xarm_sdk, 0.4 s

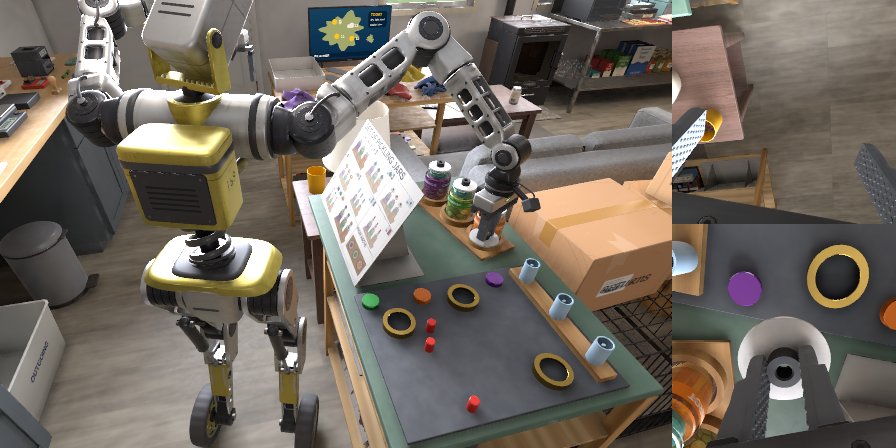R 84 -619 947, -1 0 -100, -71 71 0, 22. L 478 86 1156, 0 0 -100, 0 100 0, 110. Base. Camera -659 -343 1530, 78 8 -62, 11 -99 1
right.set_servo_cartesian([83.7, -619.1, 947.3, 179.9, -0.3, -135.0])
right.set_gripper_position(173)
left.set_servo_cartesian([477.5, 86.1, 1155.6, 180.0, 0.1, -180.0])
left.set_gripper_position(850)
base.move(0.0, 0.0, 0.0)

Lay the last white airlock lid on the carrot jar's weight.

right.set_servo_cartesian([190.2, -658.5, 960.3, 180.1, -0.1, -135.1])
right.set_gripper_position(3)
left.set_servo_cartesian([477.5, 86.0, 1155.5, 180.0, 0.1, -180.0])
